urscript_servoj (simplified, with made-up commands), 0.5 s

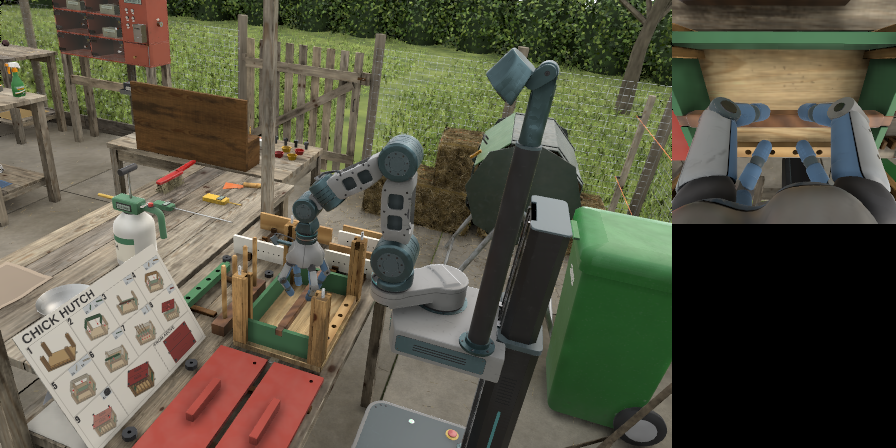R joints -39 38 -3 138 0 45 136, 437 111 119, 0 0 -100, -71 -71 0, 58, tips 0 -38 157, 38 0 157, 0 39 158, -39 0 158. Torso joints 584. Base. Camera 4 1245 950, 26 -85 -45, -94 -33 8
servoj([-0.6868, 0.6653, -0.0541, 2.4163, 0.0007, 0.7804, 2.3755])
rq_move(163)
set_thumb([0.000, -0.038, 0.157])
set_index([0.038, 0.000, 0.157])
set_middle([0.000, 0.039, 0.158])
set_ring([-0.039, 0.000, 0.158])
set_torso([0.584])
set_base([0.000, 0.000, 0.0000])

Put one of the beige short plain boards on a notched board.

servoj([-0.6046, 0.6638, -0.1584, 2.4221, 0.0020, 0.8794, 2.1568])
rq_move(187)
set_thumb([0.000, -0.030, 0.157])
set_index([0.032, 0.000, 0.157])
set_middle([0.000, 0.030, 0.158])
set_ring([-0.031, 0.000, 0.158])
